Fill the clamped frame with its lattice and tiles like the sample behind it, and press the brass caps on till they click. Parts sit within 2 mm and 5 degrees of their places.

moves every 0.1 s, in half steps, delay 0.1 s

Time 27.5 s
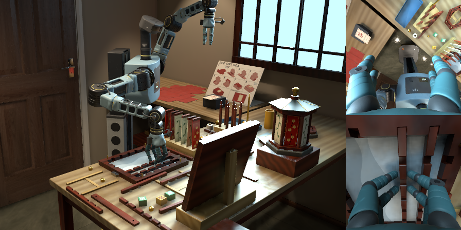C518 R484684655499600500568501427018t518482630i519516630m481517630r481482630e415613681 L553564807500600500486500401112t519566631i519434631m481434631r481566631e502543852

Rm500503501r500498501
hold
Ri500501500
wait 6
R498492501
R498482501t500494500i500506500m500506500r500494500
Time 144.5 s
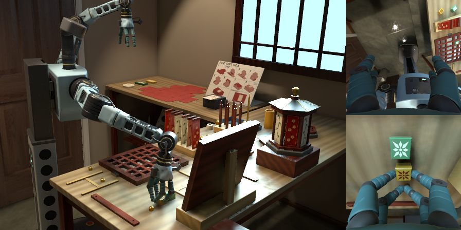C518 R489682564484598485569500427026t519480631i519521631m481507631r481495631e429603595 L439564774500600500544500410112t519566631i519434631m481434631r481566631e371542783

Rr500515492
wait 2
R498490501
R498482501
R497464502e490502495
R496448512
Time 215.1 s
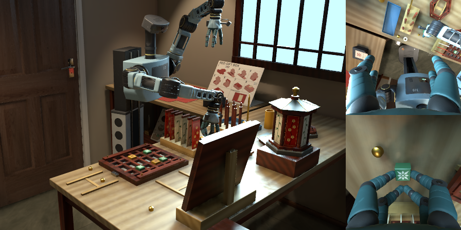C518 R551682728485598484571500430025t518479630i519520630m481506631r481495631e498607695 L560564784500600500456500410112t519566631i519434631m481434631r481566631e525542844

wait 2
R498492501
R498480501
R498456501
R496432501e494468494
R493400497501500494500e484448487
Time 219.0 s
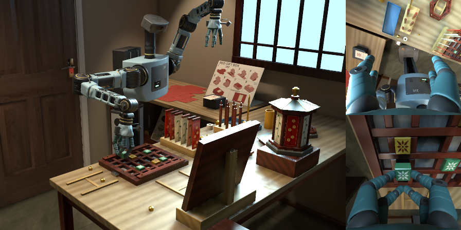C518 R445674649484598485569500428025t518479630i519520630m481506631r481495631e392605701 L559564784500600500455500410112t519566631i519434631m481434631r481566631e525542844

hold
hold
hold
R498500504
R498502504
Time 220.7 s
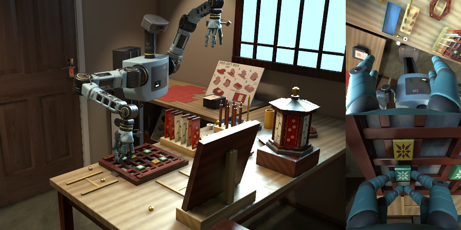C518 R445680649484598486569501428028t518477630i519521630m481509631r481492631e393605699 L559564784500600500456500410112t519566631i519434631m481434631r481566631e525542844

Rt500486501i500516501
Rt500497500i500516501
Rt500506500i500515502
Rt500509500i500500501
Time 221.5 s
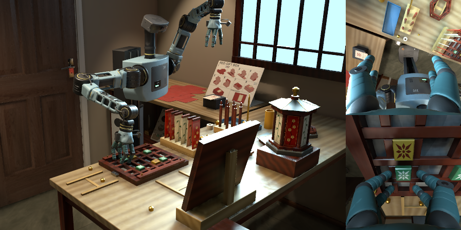C518 R444680649484598486569501428047t518470631i519533632m481528631r481472631e393605699 L559564784500600500456500410112t519566631i519434631m481434631r481566631e525542844

Ri500494500
hold
Ri500495499
hold
hold
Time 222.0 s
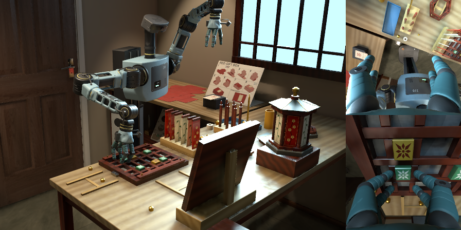C518 R444680649484598486569501428039t519473631i519528631m481528631r481472631e393605699 L559564784500600500456500410112t519566631i519434631m481434631r481566631e525542844

R499494503
R499484503t500501500i500498500m500494500r500505500
R497466502i500499500
R487450499501504497500i500501500r500505500
R455448486503508493500t500504499i500496499m500496499r500504499e479504530
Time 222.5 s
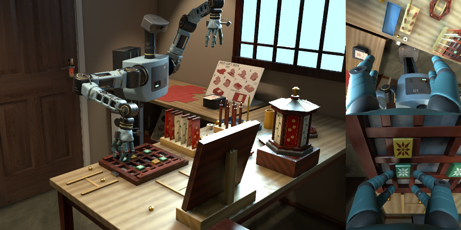C518 R444677649484598486569501428037t519473631i519527631m481523631r481476631e393605700 L559564784500600500456500410112t519566631i519434631m481434631r481566631e525542844

R418458473508516490500t500508498i500489497m500492497r500508497e472506542
R382474458512522485500t500504500i500496500m500499500r500501500e472510545
R360488451514528481500i500499500m500498500r500502500e476510540
R360498451513528480500t500504499i500494499m500493498r500507498e486512523
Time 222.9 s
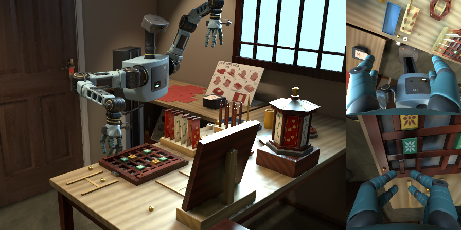C518 R430670643490599492561500421026t519479630i519521630m481519630r481480630e389605706 L559564784500600500456500410112t519566631i519434631m481434631r481566631e525542844

R372504457511524483500t500500501i500500501m500502501r500498501e493512514
R403514468507518488500t500499501m500504501
R434522479503512493500
R465522490
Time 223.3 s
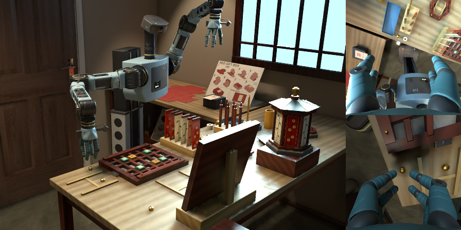C518 R409672636500600500550500413025t519479631i519520631m481520631r481480631e387608709 L559564784500600500456500410112t519566631i519434631m481434631r481566631e525543843

R486516497r500499500
R496508501
hold
hold
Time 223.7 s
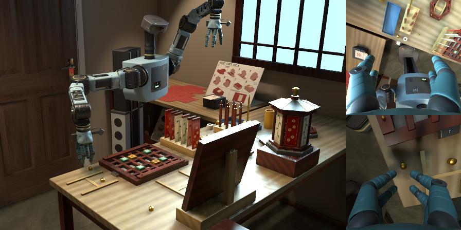C518 R406675635500600500549500413026t519479631i519521631m481521631r481478631e387609709 L559564784500600500456500410112t519566631i519434631m481434631r481566631e525543843

hold
R501512502
R502526503
R501544504
R501552504
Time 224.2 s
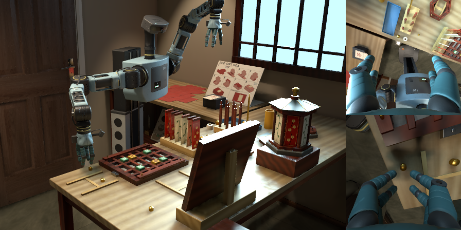C518 R407678635500600500549500413026t519479631i519521631m481521631r481478631e387609708 L559564784500600500456500410112t519566631i519434631m481434631r481566631e525543843

R499546503
R499532503t500501500r500501500
R499518503t500505499i500495499m500495499r500506499
R499508503t500503500i500498500m500497500r500503500
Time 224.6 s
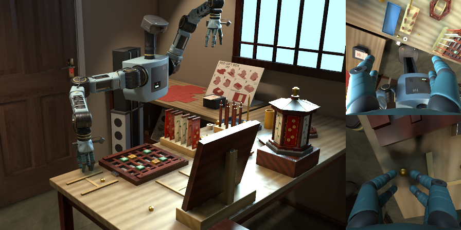C518 R407685635500600500549500413025t519479631i519521631m481521631r481479631e388611707 L559564784500600500456500410112t519566631i519434631m481434631r481566631e525543843

Rt500504499i500495499m500495499r500504499
Rt500499500i500500501m500500501r500500501
Rt500505500i500496500m500496500r500504500
hold
Ri500495500m500495500r500505500
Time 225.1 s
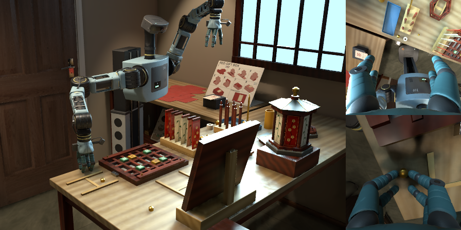C518 R407686635500600500549500413018t519483631i519517631m481517631r481483631e388611707 L559564784500600500456500410112t519566631i519434631m481434631r481566631e525543843

Rt500499500i500501500m500496500r500504500
Rm500496501r500504501
Ri500500499m500496500r500504500
Rm500495500r500505500
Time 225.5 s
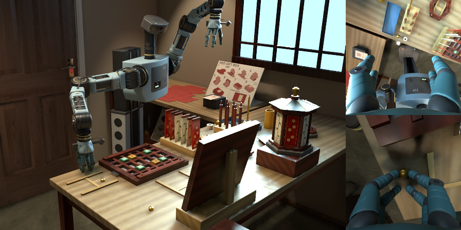C518 R407686635500600500549500413017t519484631i519517631m481512631r481488631e388611707 L559564784500600500456500410112t519566631i519434631m481434631r481566631e525543843

Rm500495500r500505500
Rm500495500r500505500
Rt500503499i500497499m500498499r500502499
Rt500506498i500492498m500493497r500507497
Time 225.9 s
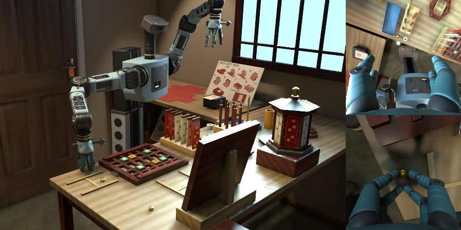C518 R407686635500600500549500413017t519484631i519517631m481507631r481493631e388611707 L559564784500600500456500410112t519566631i519434631m481434631r481566631e525543843

Rt500509497i500487496m500489494r500512494
Rt500509497i500487495m500488494r500512494
hold
hold
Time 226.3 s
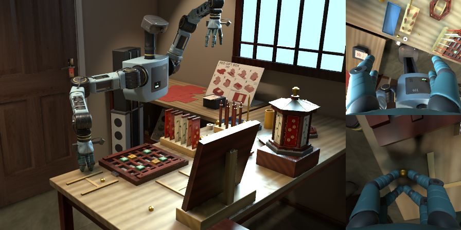C518 R407686635500600500549500413013t519486631i519515631m481506630r481494631e388611707 L559564784500600500456500410112t519566631i519434631m481434631r481566631e525543843

Ri500487495
hold
R499492503
R499484503
R499466503500498500500
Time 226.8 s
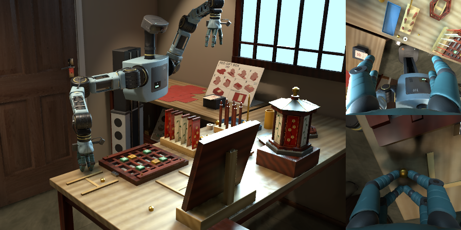C518 R407686635500600500549500413013t519486631i519515631m481506630r481494630e388611708 L559564784500600500456500410112t519566631i519434631m481434631r481566631e525543843

R503450505500492500500
R514430515500478500500
R530422531500464500500e488488522
R554436553500450500500
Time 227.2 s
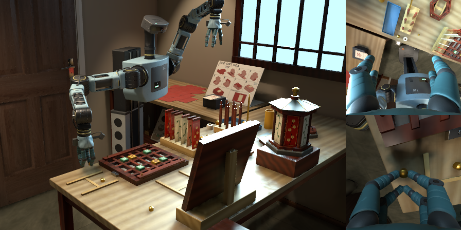C518 R407678636500600500553500415013t519486631i519515631m481506630r481494630e387609709 L559564784500600500456500410112t519566631i519434631m481434631r481566631e525543843

R572460570500442500500
R578486576502444499500
R572502570502452499500
R553516551502466499500
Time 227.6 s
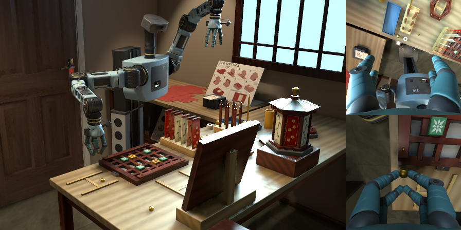C518 R420670648500600499579500438013t519486631i519515631m481506630r481494630e384606716 L559564784500600500456500410112t519566631i519434631m481434631r481566631e525542844

R532524531502480499500
R514524515502490499500
R504516507
R501508504
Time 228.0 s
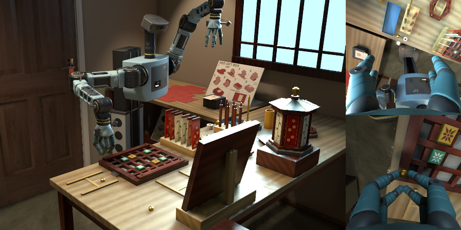C518 R425674653500600500586500448013t519486631i519515631m481506630r481494630e384606716 L559564784500600500456500410112t519566631i519434631m481434631r481566631e525542844

hold
hold
hold
hold
R498500501493500504500
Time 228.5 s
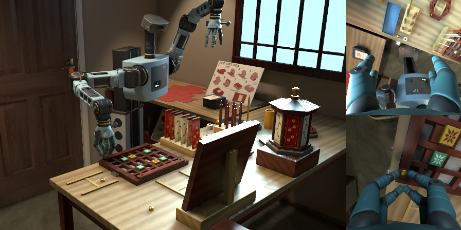C518 R425675653500600500586500449013t519486631i519515631m481506630r481494630e384606716 L559564784500600500456500410112t519566631i519434631m481434631r481566631e525542844

R497502499488500508500e495500510
R498506501488500508500
R498508501
R499510503
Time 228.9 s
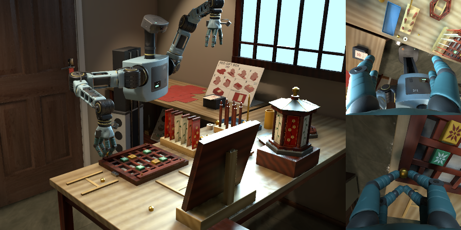C518 R425676652496600495586500449013t519486631i519515631m481506630r481494630e383606717 L559564784500600500456500410112t519566631i519434631m481434631r481566631e525542844

R499508503t500506498i500490496m500492496r500508496
R499506503t500502500i500497499m500497499r500503499
R499504503t500499500i500501500m500501500r500499500
Rt500497500i500503500m500503500r500497500
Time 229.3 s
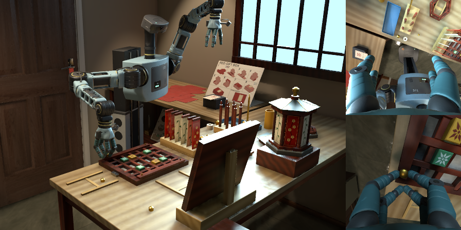C518 R425677652496600494586500449014t519486631i519516631m481506631r481494631e384606717 L559564784500600500456500410112t519566631i519434631m481434631r481566631e525542843

Rt500495500i500505500m500505500r500495500
Rt500491500i500509500m500514500r500487500
Rt500495500i500505500r500487500
Ri500501500
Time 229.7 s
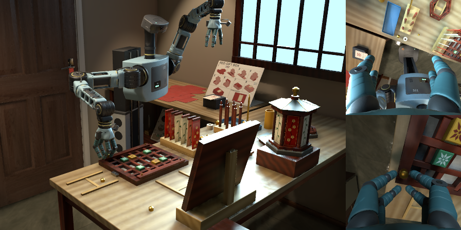C518 R425677652496600494586500449028t519479631i519523631m481515631r481485631e384606717 L559564784500600500456500410112t519566631i519434631m481434631r481566631e525542844

hold
R500490500m500502500
R500480500
R500474500
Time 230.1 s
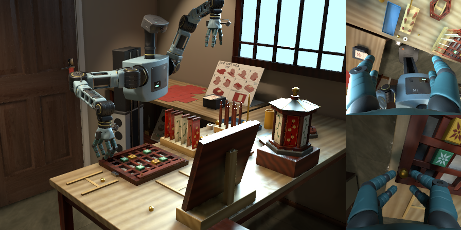C518 R425676652496600494586500449028t519478631i519522631m481521631r481478631e384606717 L559564784500600500456500410112t519566631i519434631m481434631r481566631e525542844

R499474503
R499482503
hold
hold
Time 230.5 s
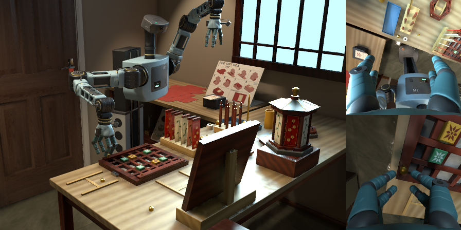C518 R425673652496600494586500449028t519478631i519522631m481522631r481478631e383606717 L559564784500600500456500410112t519566631i519434631m481434631r481566631e525542844

Rt500505500i500496500m500495500r500504500
hold
Rt500505500i500496500r500504500
Rt500505500i500496500m500495500r500504500
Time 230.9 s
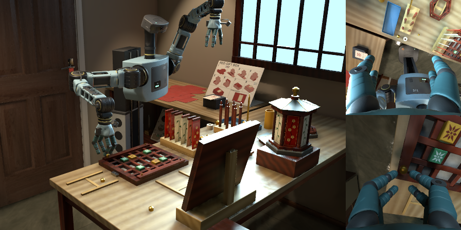C518 R425673652496600495586500449021t519482631i519519631m481518631r481481631e383605717 L559564784500600500456500410112t519566631i519434631m481434631r481566631e525542843

Rt500505500i500496500m500495500r500504500
Rt500505500i500496500m500495500r500504500
Rt500505500i500496500m500495500r500504500
Rt500505500i500496500m500495500r500504500
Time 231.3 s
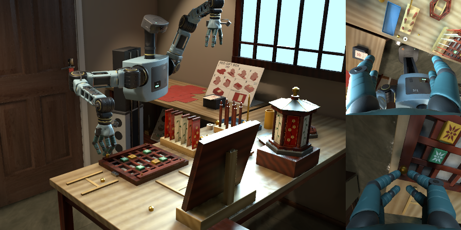C518 R425673652496600495586500449011t519488631i519515631m481513631r481486631e383605717 L559564784500600500456500410112t519566631i519434631m481434631r481566631e525542844

Rt500505500i500496500m500495500r500504500
Rt500505500i500496500m500495500r500504500
Ri500496500m500495500r500504500
Ri500496500r500504500
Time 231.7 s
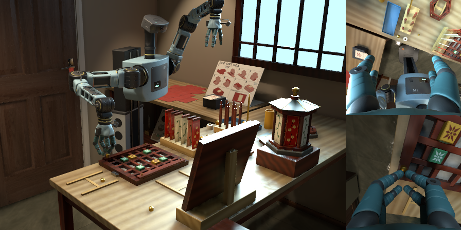C518 R425673652496600494586500449000t519494631i519510631m481507631r481490631e383605717 L559564784500600500456500410112t519566631i519434631m481434631r481566631e525542844

Ri500496500r500504500
Ri500495500r500505500
Rt500503499i500497499m500496498r500503499
Rt500505498i500495497m500493497r500505497
Rr500505497
hold
R499500503i500495498r500505498
R499506503
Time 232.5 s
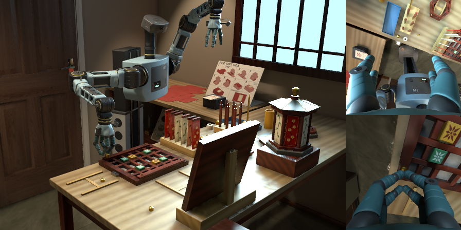C518 R425673652496600494586500449000t519496631i519508631m481505631r481492631e383605717 L559564784500600500456500410112t519566631i519434631m481434631r481566631e525542844

R499514503
R499520503t500503499i500495498
R499524503m500495498r500504498e502512499
R500528500t500505498i500492496m500491496r500508496
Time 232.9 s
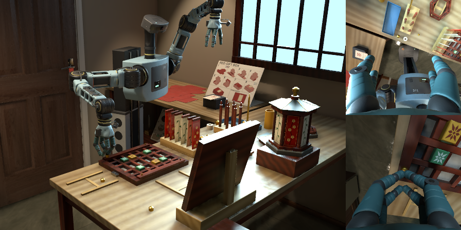C518 R425674652496600494586500449000t519496630i519509631m481505631r481492631e383605717 L559564784500600500455500410112t519566631i519434631m481434631r481566631e525542843

R502530499i500491497
hold
R502528499r500508497
hold
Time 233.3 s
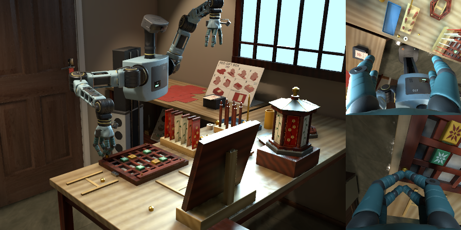C518 R425675653497600495586500449000t519496630i519509630m481504631r481493631e384607716 L559564785500600500455500410112t519566631i519434631m481434631r481566631e525542843

hold
R502522499
R502512499
R502494499498504501500t500499500i500496499m500497498r500503498
R503478493498512501500t500490501i500506500m500509500r500493500
R503466479498530501500t500483501i500512500m500516500r500487500
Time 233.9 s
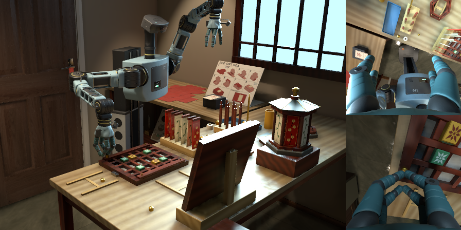C518 R425675652497600495586500448000t519496630i519508631m481505631r481492631e384607717 L559564784500600500456500410112t519566631i519434631m481434631r481566631e525542843

R502462463500550500500i500513500m500515500r500487500
R500472450502568499500e523504454
R502482441502578499500t500497500i500504500m500505500r500496500e527508446
R502492437501584497500
